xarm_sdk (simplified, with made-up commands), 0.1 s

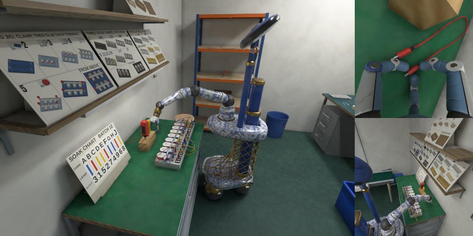R 695 344 6, 25 45 -86, 97 -6 25, 25, tips 0 -19 132, 18 11 133, -17 11 132. Base. Camera 79 1663 837, 24 -87 -43, -96 -27 0
arm.set_servo_cartesian([695.2, 343.7, 5.8, 163.8, -26.5, 94.1])
arm.set_gripper_position(148)
arm.move_thumb(0.0, -19.4, 131.6)
arm.move_index(18.5, 10.5, 132.6)
arm.move_middle(-17.2, 11.2, 131.6)
base.move(0.0, 0.0, 0.0)

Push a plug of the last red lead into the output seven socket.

arm.set_servo_cartesian([695.8, 343.7, -1.5, 163.5, -26.5, 94.4])
arm.set_gripper_position(163)
arm.move_thumb(0.0, -22.4, 133.5)
arm.move_index(18.5, 10.7, 132.5)
arm.move_middle(-19.2, 10.2, 133.6)
base.move(0.2, 0.0, 0.0)
